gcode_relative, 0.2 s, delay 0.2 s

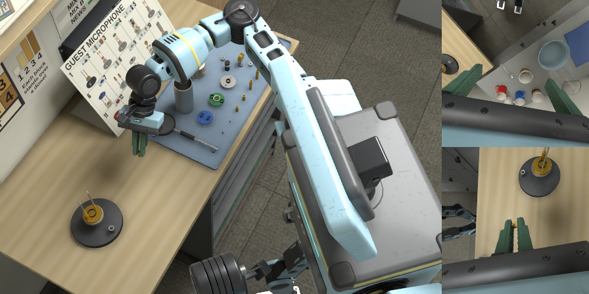R 427 -376 201, 24 44 -87, 88 -48 0, 8. L 336 144 456, 0 0 -100, 0 100 0, 110. Base. Camera 388 359 1464, -12 -48 -87, -97 24 1

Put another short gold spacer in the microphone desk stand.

T1 G91 G1 X46.9 Y23.7 Z12.6 A0.0 B0.0 C0.0 S0.4
